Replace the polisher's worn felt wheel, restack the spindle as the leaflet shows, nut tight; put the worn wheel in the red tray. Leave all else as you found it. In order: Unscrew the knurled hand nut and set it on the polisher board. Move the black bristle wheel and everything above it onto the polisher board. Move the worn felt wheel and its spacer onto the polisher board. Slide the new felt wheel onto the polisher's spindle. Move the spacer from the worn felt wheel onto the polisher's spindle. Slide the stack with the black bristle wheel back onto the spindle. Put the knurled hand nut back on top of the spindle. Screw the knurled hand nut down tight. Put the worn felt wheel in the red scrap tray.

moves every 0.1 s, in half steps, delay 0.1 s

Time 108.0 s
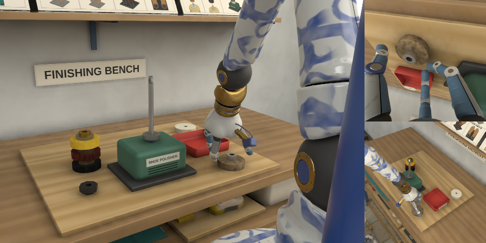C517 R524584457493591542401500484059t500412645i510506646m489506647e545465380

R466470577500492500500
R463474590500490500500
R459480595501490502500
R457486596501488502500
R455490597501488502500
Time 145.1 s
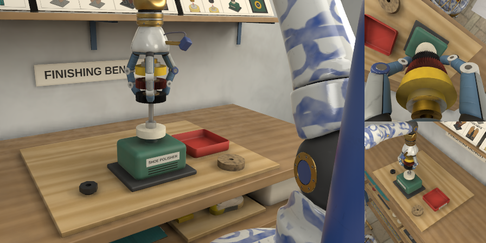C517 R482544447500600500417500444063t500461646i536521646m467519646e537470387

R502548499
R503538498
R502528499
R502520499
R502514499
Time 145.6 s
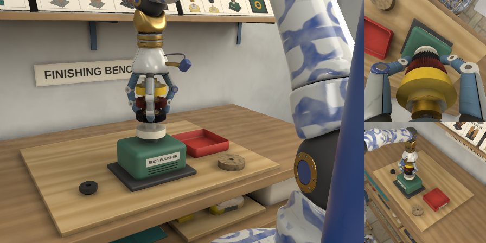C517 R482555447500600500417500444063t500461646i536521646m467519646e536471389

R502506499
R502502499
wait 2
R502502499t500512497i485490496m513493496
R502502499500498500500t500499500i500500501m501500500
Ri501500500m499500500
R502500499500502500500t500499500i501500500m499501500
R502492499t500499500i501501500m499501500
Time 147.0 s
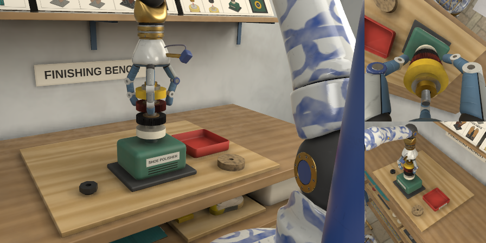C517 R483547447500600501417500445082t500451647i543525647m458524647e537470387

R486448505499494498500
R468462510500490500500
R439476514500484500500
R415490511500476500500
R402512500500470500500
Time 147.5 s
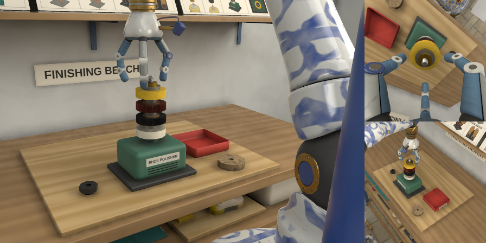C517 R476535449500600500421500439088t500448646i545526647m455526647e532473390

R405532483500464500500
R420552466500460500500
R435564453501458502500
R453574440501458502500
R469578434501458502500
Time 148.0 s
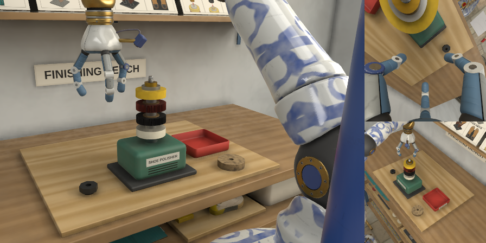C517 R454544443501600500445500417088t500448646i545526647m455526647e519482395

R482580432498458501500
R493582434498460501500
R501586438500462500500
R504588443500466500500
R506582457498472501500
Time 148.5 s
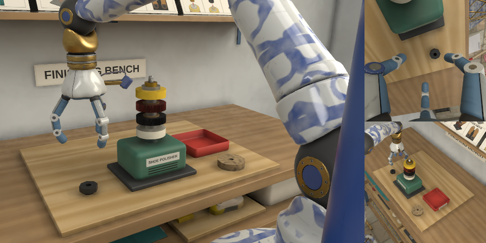C517 R449566425501600500479500402088t500448646i545526647m455526647e520480393

R505572469500480503500
R505552482501488502500
R501532492500494500500
R500514500
hold
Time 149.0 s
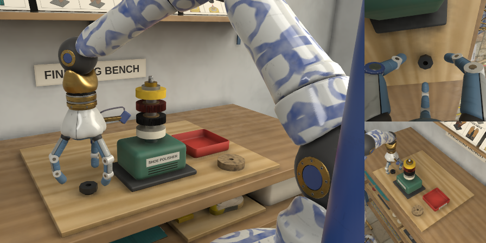C517 R450583418500600500496500400088t500448646i545526647m455526647e519482394

R500500500
hold
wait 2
R500506500t500506500i495498500m505497500
R499514498t500511500i491495500m510495500
R499524498t500512500i490494500m510494500
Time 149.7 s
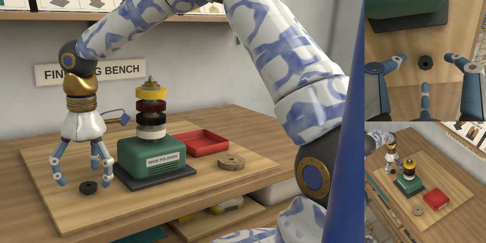C517 R450584418500600500496500400088t500448646i545526647m455526647e518482395

R500528500t500512500i490494500m510494500
R502524499t500512500i489494500m510494500
R502518499t500512500i489494500m511494500
Rt500512500i489493500m511494500
Rt500512500i489493500m511494500
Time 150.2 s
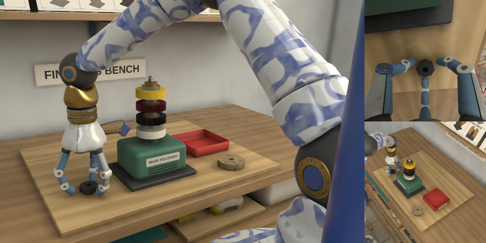C517 R450590418500600500496500400049t500469647i529517647m471517647e516485396

R500500500t500512500i489493500m511493500
Rt500502499i495497498m504497498
Rt500508495i487493493m512493493
R500502500t500515492i480489488m519489489
Rt500516492i479488488m520489489
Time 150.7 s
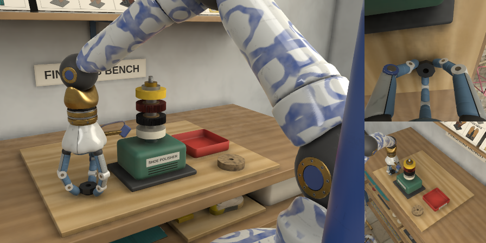C517 R450590418500600500496500400034t500476647i522513648m478513647e516485396

hold
R500498500i481489490
R500488500
R500476500500498500500
R503454500
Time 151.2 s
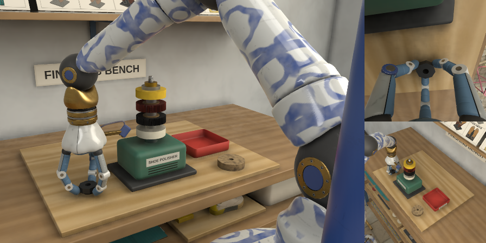C517 R450590418500600500496500400033t500477646i522512647m478513646e517485396

R503434500500498500500
R505412504500496500500
R509400509500494500500
R515396514499494498500
R519398516499494498500
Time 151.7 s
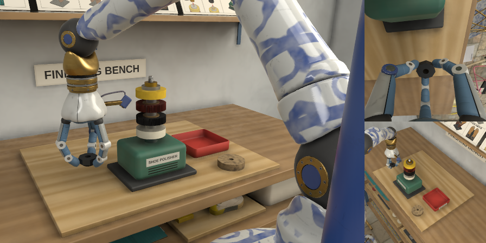C517 R451571419500600501499501400033t500477646i522512647m479513646e522478391

R524400520499492498500
R530402525500492500500
R536406531500492500500
R542410536499492498500
R548418544499492498500
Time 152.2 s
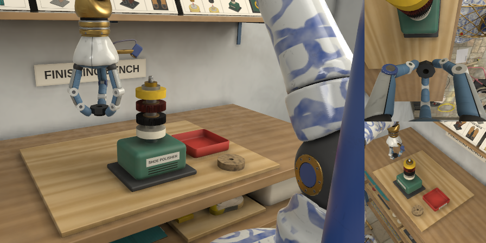C517 R457547424499600501505501400033t500477646i522512647m479513646e530471386

R554426550499494498500e526500509
R561436555499494498500
R567450561499494498500
R563470559
R557486550500496500500
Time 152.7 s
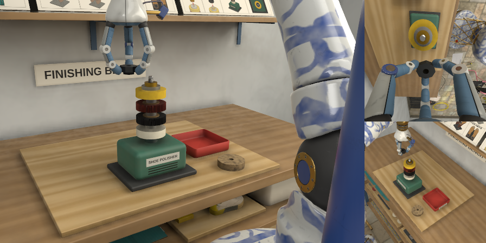C517 R471527437500600500512500401033t500477646i522512647m479513646e537471387

R541494537
R526498523
R511502509
R504502502
hold
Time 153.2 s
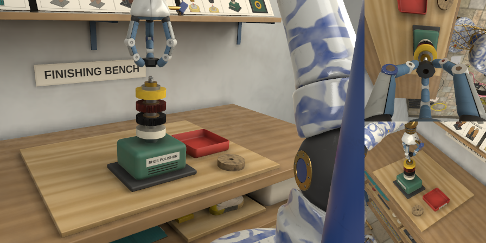C517 R482524447499600500514500401033t500477646i522512647m479513646e540471389

hold
hold
R500506500
R498514501
R498522501i480489489m519488489
R500524500
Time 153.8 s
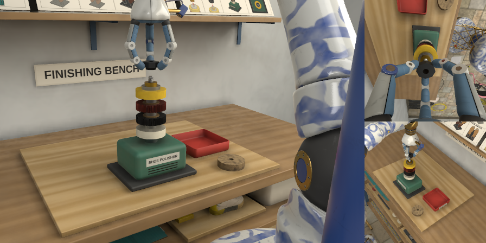C517 R482526447500600500514500401033t500477646i522512647m479513646e540471390

R500518500
R500512500
R500510500
R500510500
hold
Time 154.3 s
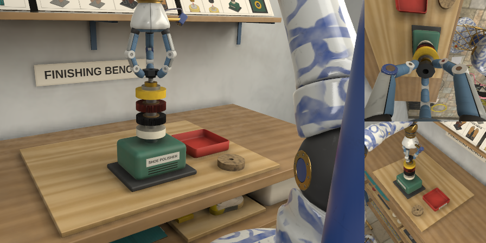C517 R482531447500600500514500401033t500477646i522512646m478512646e541471390

hold
R500500500500522500500
R500500500500550500500
R500500500500578500500
R500500500500598500500
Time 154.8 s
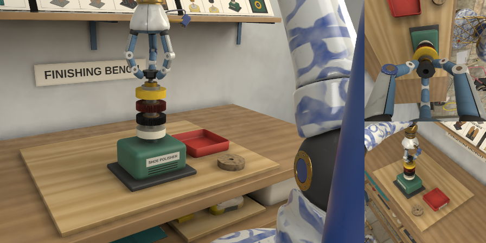C517 R482531447500600500497500400033t500477646i522512646m479513646e540471389

R500500500500608500500
R500500500500610500500
R500500500500610500500
R498500501500608500500
R498500501500608500500m518488491
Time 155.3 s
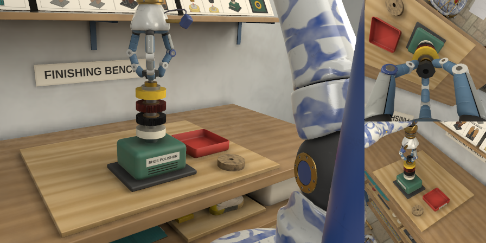C517 R482531447500600500412500453033t500477646i522512646m479513646e537470386

R498500501500610500500
R498498501503610500500
R498498501503610500500
R498498501500610500500
R498498501500608500500
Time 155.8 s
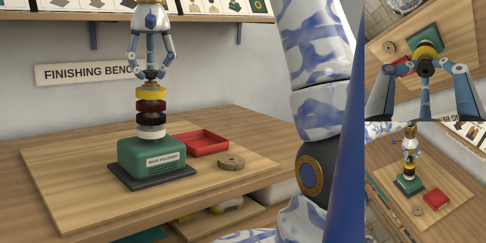C517 R482531447500600500408500540033t500476646i523511646m479512646e534469383

R500498503500608500500
R498498501503610500500i479492490m517488491
R500498503503610500500
R500498503500610500500
R500498503500610500500
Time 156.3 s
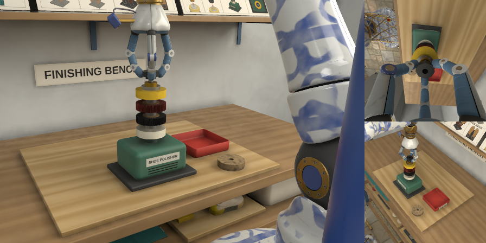C517 R482531447500600500494500600033t500476646i521512646m478511646e531468381

R500498503502610499500i481490491m519490490
R501498502502608499500
R501498502501608502500
R501498502503610500500
R501498502502610499500
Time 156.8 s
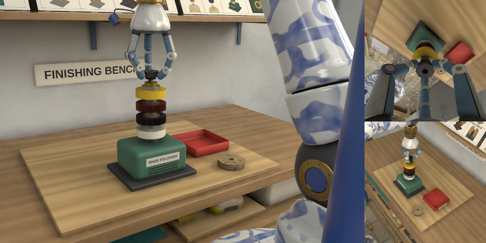C517 R482532447500600500580501559033t500476646i521512646m478511646e528468379

R500498503500610500500
R501498502500610500500
R501498502502610499500e496500498
R500498500502602499500
R501498502500564500500
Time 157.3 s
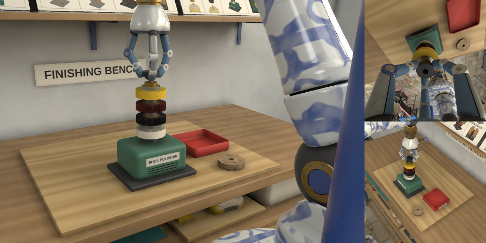C517 R482532447500600500593500464033t500476646i521512646m478512646e526468378

R501498502500524500500
hold
hold
Rt500512495i486491493m515491493
R500498500500496500500t500504498i495497498m505497498
R500498500500494500500t500499500i501500500m499500500
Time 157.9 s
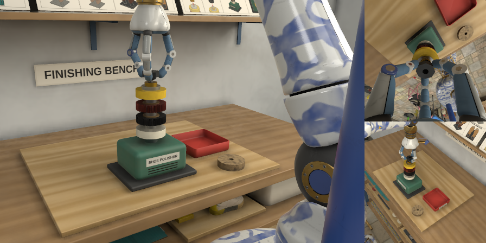C517 R482532447500600500585500447033t500476646i521512646m478512646e525468377

R500498500500492500500t500499500i501501500m499501500
R499498498500482500500t500498500i501501500m499501500
R499498498500468500500t500498500i502501500m499501500
R500498500500448500500t500495500i505502500m496503500
R500500500500428500500t500495500i505502500m497503500
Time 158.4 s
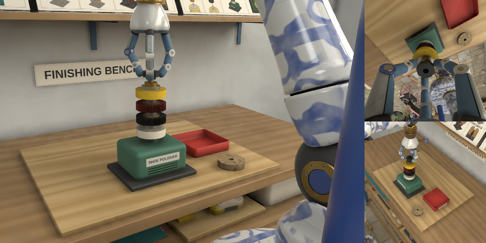C517 R482531447500600500593500464040t500473646i524515647m475513647e526468377

R500500500500408500500
R500500500500396500500t500498500i501500500m499501500
R500500500500388500500
R500500500500386500500
R500500500498388501500
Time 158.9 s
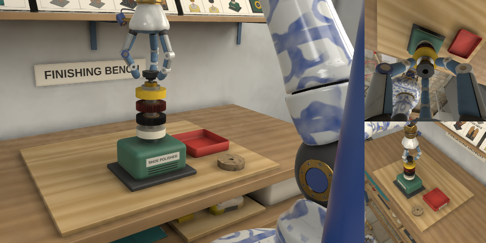C517 R482531447500600501586500551048t500468646i528516647m472516647e528468379

R501500502499388498500
R501500502500388500500
R502500499500388500500
R502498499500386500500
R500498500499386498500
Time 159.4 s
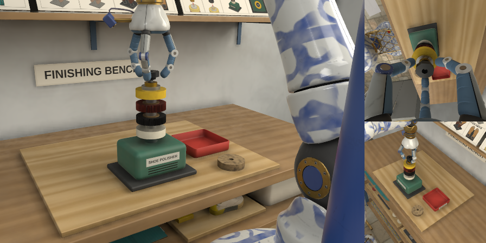C517 R482531447500600501501499600048t500468646i528516647m472516647e530468380

R500500500499388498500
R500500500498388501500
R500500500498388501500
R501500502500388500500
R500500500499386498500
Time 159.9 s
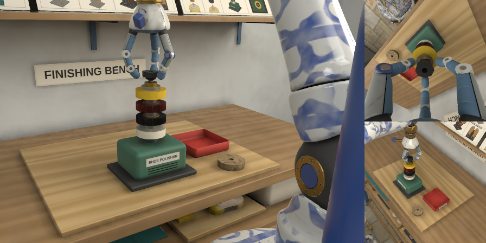C517 R482531447500600500421500561048t500468646i528516647m472516647e533469383

R500500500499386498500e516504516
R500500500500388500500
R500500500500388500500
R499500498500388500500
R500500500498388501500
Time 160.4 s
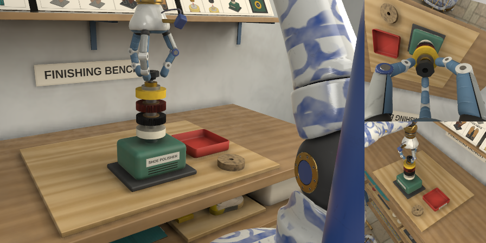C517 R482531447500600500411500454048t500468646i528516647m472516647e536469386

R503500500497386500500
R500500500500386500500
R499500498500388500500
R500500500500396500500
R501500502500434500500
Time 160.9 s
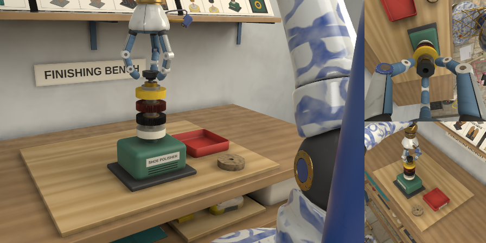C517 R482531447500600500494500400048t500468646i528516647m472516647e539471389

R500500500500474500500
hold
hold
R501498502500502500500t500502500i497499500m503498500
R500498500500504500500t500508500i492496500m508496500
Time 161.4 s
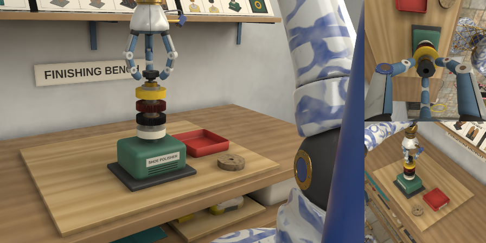C517 R482531447500600500515500401048t500468646i528516647m472516647e540471390

R500500500500508500500t500511500i489494500m511494500
R500500500500514500500t500511501i490494500m510495500
R500500500500532500500t500501499i495497497m504498497
R500502500500554500500t500506496i488493493m511493493
R500502500500578500500t500512492i480490488m518488488
